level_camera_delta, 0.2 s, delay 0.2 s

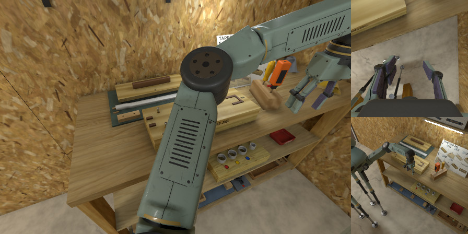R 392 272 371, 0 100 0, 100 0 7, 66. Base. Camera 476, 0 66 76, 100 0 0

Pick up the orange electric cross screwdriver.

R500501501500500500500 B545429487
